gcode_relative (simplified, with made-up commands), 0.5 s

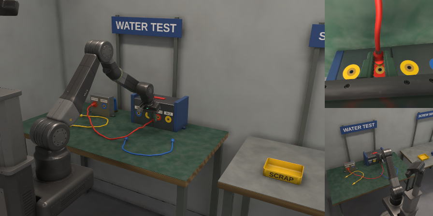R 727 -154 80, 42 -3 -91, 8 100 0, 17. Base. Camera -797 -866 712, 87 37 -32, 40 -92 2

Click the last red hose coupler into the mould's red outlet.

G91 G1 X1.8 Y-0.3 Z0.7 A0.0 B0.0 C0.0 S0.3
